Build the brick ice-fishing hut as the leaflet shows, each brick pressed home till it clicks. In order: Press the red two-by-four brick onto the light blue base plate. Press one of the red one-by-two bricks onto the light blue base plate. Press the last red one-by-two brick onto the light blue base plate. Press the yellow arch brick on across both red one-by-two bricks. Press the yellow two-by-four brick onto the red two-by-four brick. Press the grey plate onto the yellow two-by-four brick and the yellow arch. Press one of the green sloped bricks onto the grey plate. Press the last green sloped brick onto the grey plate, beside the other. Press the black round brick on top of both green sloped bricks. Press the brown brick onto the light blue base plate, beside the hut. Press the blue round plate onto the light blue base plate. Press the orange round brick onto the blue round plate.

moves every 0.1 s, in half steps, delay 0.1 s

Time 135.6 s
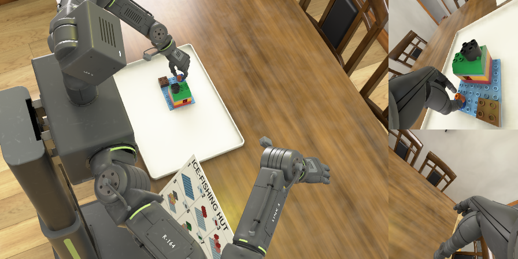C561 R576795383500600500593500536080t513490603i518589604m503590605r489590602l476588586e519757307 L500892525499600499409500541010t512476604i513445605m506462553r492466548l482467544e428795536

L490386503t500518500i500483500m500501506r500500504e455428513
L481386507i500489500m500500505r500501503
L475398508r500501502l500500501
L471426509r500500502l500500502
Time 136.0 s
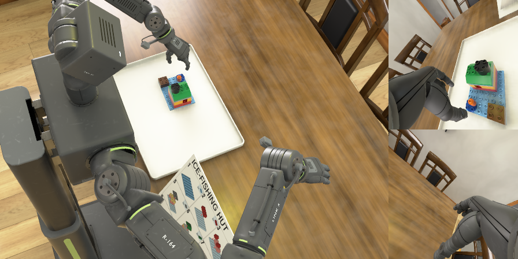C561 R576795383500600500593500536080t513490603i518589604m503590605r489590602l476588586e519757307 L499875525499600499409500541037t512494605i513426605m506464560r492467553l482468548e422784539

L473454508
L481476507
Lr500500501
hold
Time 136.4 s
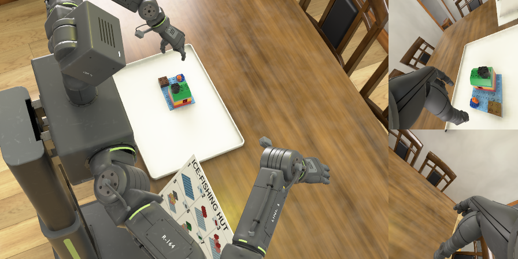C561 R575795383500600500593500536080t513490603i518589604m503590605r489590602l476588586e519757307 L495865527499600499409500541041t512497604i513425605m506464562r492467554l482468549e415778538

L497498499
hold
hold
hold
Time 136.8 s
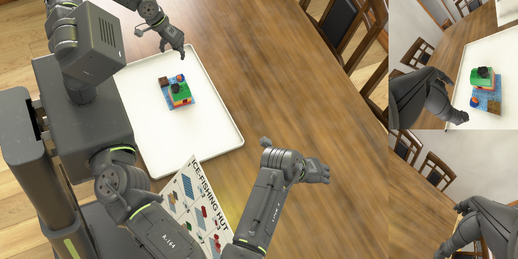C561 R576795383500600500593500536080t513490603i518589604m503590605r489590602l476588586e519757307 L495865527499600499409500541041t513497604i513425605m506464562r492467555l482468550e414778538

hold
hold
hold
hold
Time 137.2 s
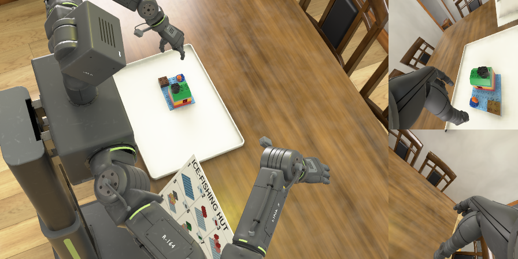C561 R576795383500600500593500536080t513490603i518589604m503590605r489590602l476588586e519757307 L495865527499600499409500541041t513497604i513425605m506464562r492467555l482468550e414778538

hold
hold
hold
hold
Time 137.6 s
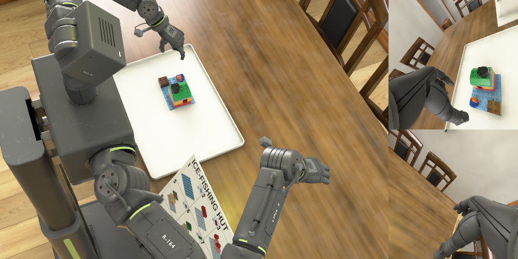C561 R576795383500600500593500536080t513490603i518589604m503590605r489590602l476588586e519757307 L495865527499600499409500541041t513497604i513425605m506464562r492467555l482468550e414778538

done
